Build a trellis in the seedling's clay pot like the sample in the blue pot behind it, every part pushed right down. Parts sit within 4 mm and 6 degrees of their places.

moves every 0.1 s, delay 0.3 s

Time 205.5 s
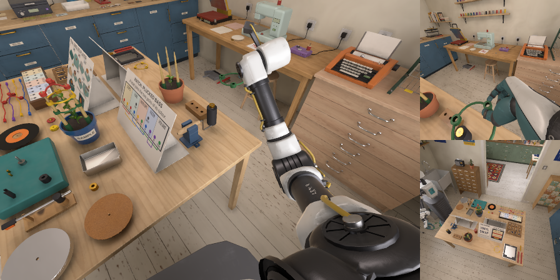C549 R530587412449578537558499581009t515530625i515563625m507544567r490542560l478541554e554605315 E473547

R460488493500481500500
R460493493500480500500
R461497493500481500500
R466498493500483500500
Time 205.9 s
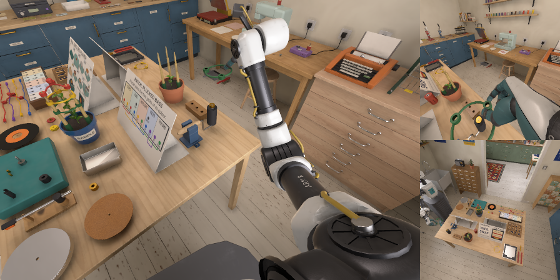C549 R514579408441578522535500594009t517530625i515563625m507544567r490541561l478540554e546601319 E473547

R473499495500487501500
R484499496500492501500
R492499497
R498498498500499500500
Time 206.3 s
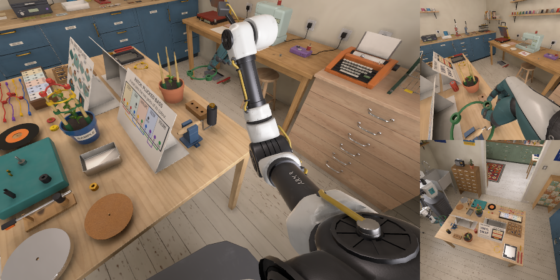C549 R500579406438578508512500599009t517530625i515563625m507544567r490541561l478540554e539599321 E473547

hold
hold
hold
B500498501
B500496503
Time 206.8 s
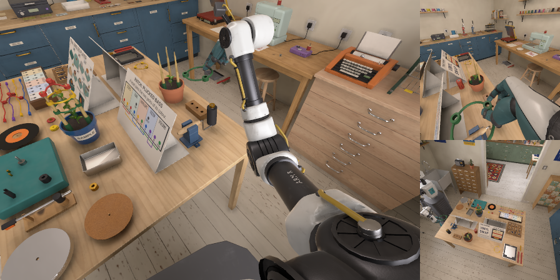C549 R498579406437577505509500600009t517530625i515563625m507544567r490541561l478540554e538598321 E473547

B499492504
B499489506
B498485508
B498482510
